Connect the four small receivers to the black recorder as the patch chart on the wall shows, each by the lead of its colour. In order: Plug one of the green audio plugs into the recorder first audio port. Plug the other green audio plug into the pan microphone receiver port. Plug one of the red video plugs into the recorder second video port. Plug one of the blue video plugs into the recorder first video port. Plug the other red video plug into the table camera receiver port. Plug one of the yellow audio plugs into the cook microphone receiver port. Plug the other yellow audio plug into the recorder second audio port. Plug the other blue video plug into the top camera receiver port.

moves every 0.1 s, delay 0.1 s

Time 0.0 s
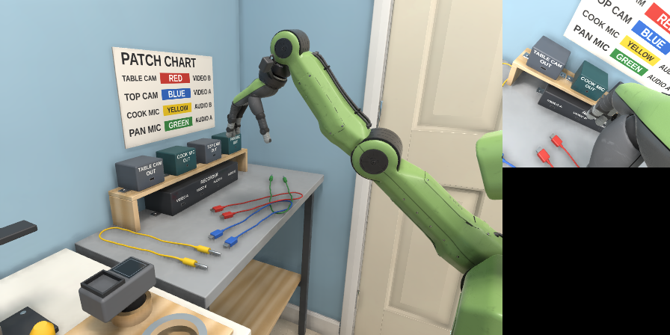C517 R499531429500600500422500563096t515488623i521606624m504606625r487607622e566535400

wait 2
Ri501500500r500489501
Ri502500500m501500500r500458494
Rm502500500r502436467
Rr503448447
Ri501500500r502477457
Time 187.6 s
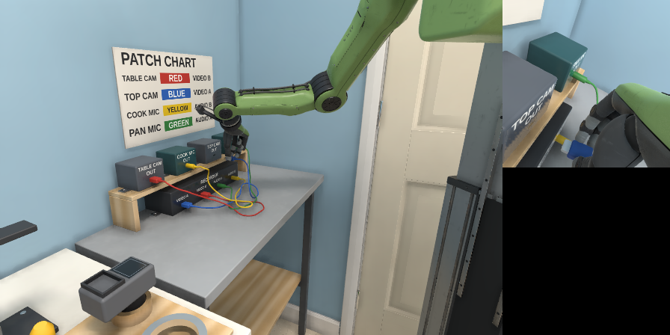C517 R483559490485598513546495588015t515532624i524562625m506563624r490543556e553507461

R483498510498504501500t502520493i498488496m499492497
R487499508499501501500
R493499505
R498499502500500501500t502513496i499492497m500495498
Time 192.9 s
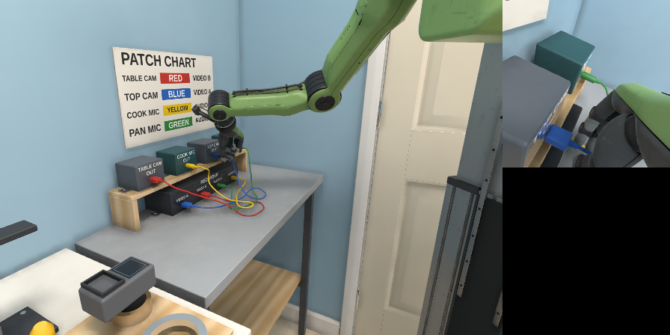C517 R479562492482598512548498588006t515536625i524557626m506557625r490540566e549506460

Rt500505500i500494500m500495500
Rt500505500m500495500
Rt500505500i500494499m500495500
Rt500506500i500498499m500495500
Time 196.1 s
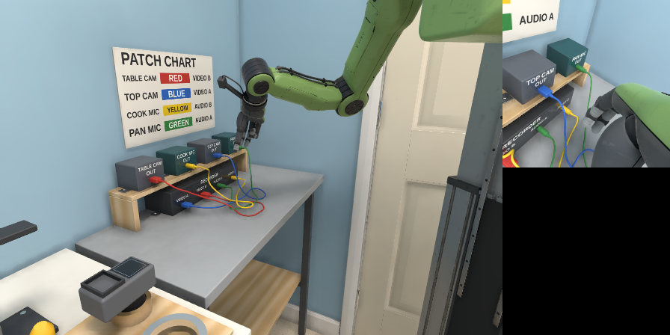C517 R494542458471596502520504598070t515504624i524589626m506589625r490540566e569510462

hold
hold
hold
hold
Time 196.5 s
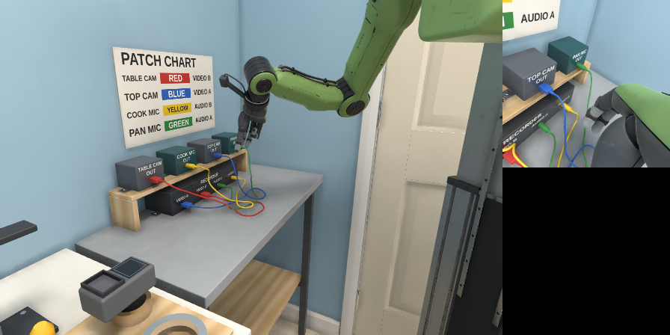C517 R494543458471596501520505598070t515504624i524589626m506589625r490540566e569510462

hold
hold
hold
hold
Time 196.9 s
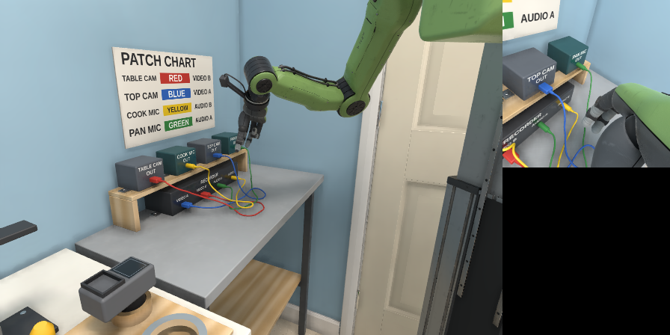C517 R494543458471596501520505598070t515504624i524589626m506589625r490540566e569510462

hold
hold
hold
hold
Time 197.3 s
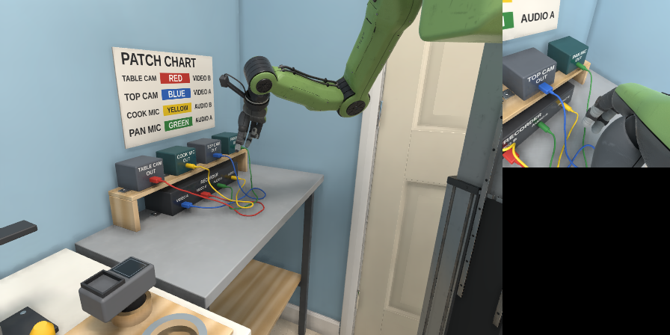C517 R494543458471596501520505598070t515504624i524589626m506589625r490540566e568510462

hold
hold
hold
hold
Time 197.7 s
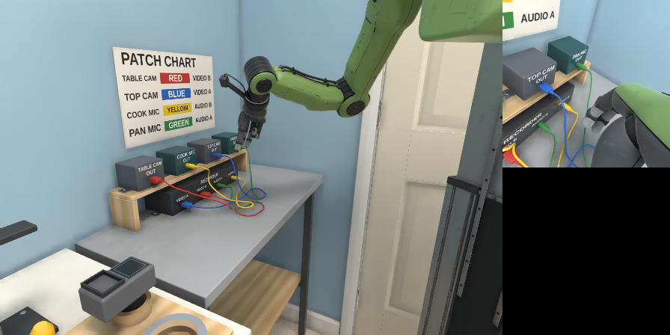C517 R494543458471596501520505598070t515504624i524589626m506589625r490540566e568510462

done
